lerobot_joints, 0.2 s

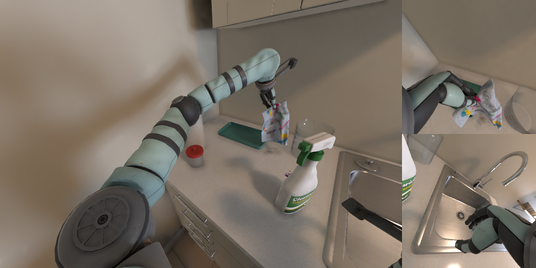R joints 137 48 -109 132 -123 92 -73, 401 -90 1033, 0 0 -100, 89 -46 0, 37, tips 13 14 104, 18 64 105, 4 64 105. L joints 95 57 -57 65 103 -103 127, 684 272 1131, 22 -48 -85, -54 -78 30, 0, tips 10 -33 105, 18 -42 106, 3 -44 106. Torso joints 228. Base. Head 48 28. Camera 132 69 1372, 51 66 -55, 74 -67 -11
{"right_j1.pos": 137.5, "right_j2.pos": 47.9, "right_j3.pos": -109.3, "right_j4.pos": 131.5, "right_j5.pos": -122.9, "right_j6.pos": 92.4, "right_j7.pos": -73.2, "right_grip.pos": 46, "right_thumb_x.pos": 13.1, "right_thumb_y.pos": 14.4, "right_thumb_z.pos": 104.2, "right_index_x.pos": 17.9, "right_index_y.pos": 63.9, "right_index_z.pos": 104.9, "right_middle_x.pos": 3.8, "right_middle_y.pos": 63.7, "right_middle_z.pos": 105.4, "left_j1.pos": 95.1, "left_j2.pos": 57.1, "left_j3.pos": -56.8, "left_j4.pos": 64.5, "left_j5.pos": 103.2, "left_j6.pos": -102.8, "left_j7.pos": 126.6, "left_grip.pos": 0, "left_thumb_x.pos": 9.5, "left_thumb_y.pos": -33.2, "left_thumb_z.pos": 105.4, "left_index_x.pos": 18.3, "left_index_y.pos": -42.3, "left_index_z.pos": 105.6, "left_middle_x.pos": 2.7, "left_middle_y.pos": -43.7, "left_middle_z.pos": 106.2, "t1.pos": 228.3, "forward.pos": 0.0, "left.pos": 0.0, "turn_left.pos": 0.0, "pan.pos": 48.2, "tilt.pos": 28.1}

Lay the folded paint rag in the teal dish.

{"right_j1.pos": 137.5, "right_j2.pos": 47.9, "right_j3.pos": -109.3, "right_j4.pos": 131.5, "right_j5.pos": -122.9, "right_j6.pos": 92.4, "right_j7.pos": -73.2, "right_grip.pos": 46, "right_thumb_x.pos": 13.1, "right_thumb_y.pos": 14.5, "right_thumb_z.pos": 104.2, "right_index_x.pos": 17.9, "right_index_y.pos": 63.8, "right_index_z.pos": 104.9, "right_middle_x.pos": 3.8, "right_middle_y.pos": 63.6, "right_middle_z.pos": 105.8, "left_j1.pos": 96.8, "left_j2.pos": 55.3, "left_j3.pos": -58.5, "left_j4.pos": 59.7, "left_j5.pos": 104.5, "left_j6.pos": -105.5, "left_j7.pos": 134.6, "left_grip.pos": 0, "left_thumb_x.pos": 17.5, "left_thumb_y.pos": -70.2, "left_thumb_z.pos": 84.9, "left_index_x.pos": 14.7, "left_index_y.pos": -19.3, "left_index_z.pos": 93.0, "left_middle_x.pos": 4.6, "left_middle_y.pos": -30.2, "left_middle_z.pos": 98.6, "t1.pos": 228.3, "forward.pos": -0.1, "left.pos": 0.0, "turn_left.pos": 0.0, "pan.pos": 48.1, "tilt.pos": 28.0}
